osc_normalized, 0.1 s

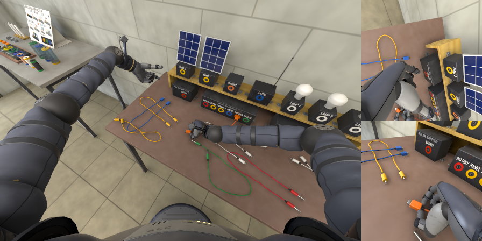R 538 -56 -4, 3 42 -90, 100 -7 0, 4, tips 19 33 107, 19 59 108, 7 44 67, -9 40 60, -21 40 54. L 754 112 231, 9 -96 -25, -43 -26 87, 71, tips 15 12 123, 15 -104 124, 6 -44 74, -10 -40 66, -21 -39 60. Base. Head 0 53. Camera 124 0 655, 61 0 -80, 0 -100 0

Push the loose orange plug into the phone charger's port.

[0.001, 0.000, 0.044, 0.000, -0.002, -0.014, 1.00, 0.000, -0.012, 0.006, -0.006, 0.013, 0.006, 0.000, 0.000, -0.012, 0.000, 0.000, 0.000, 0.000, 0.000, 0.000, 0.000, 0.000, 0.000, 0.000, 0.000, 0.000, -0.48, 0.000, 0.000, 0.000, 0.000, 0.000, 0.000, 0.000, 0.000, 0.000, 0.000, 0.000, 0.000, 0.000, 0.000, 0.000, 0.000, 0.000, 0.000, 0.000, 0.000]
